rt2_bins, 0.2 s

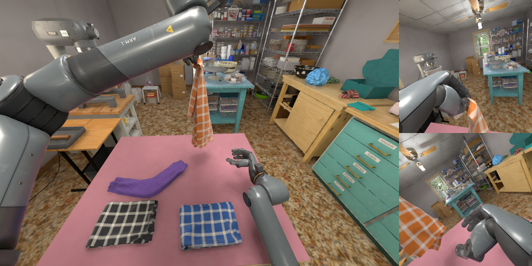R 563 -152 261, 57 76 -31, 80 -60 -1, 40, tips 17 18 123, 26 75 125, 6 75 125, -15 75 121. L 670 14 646, 46 -28 -84, -82 -50 -29, 0, tips 17 -48 120, 25 -59 125, 6 -51 122, -13 -51 121. Base. Head 0 37. Camera 137 0 719, 80 0 -60, 0 -100 0

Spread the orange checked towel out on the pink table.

0 127 130 128 128 130 123 148 128 128 128 128 128 128 128 128 128 128 128 128 130 126 128 118 134 149 255 128 128 128 128 128 128 128 128 128 128 128 128 128 128 128 128 128
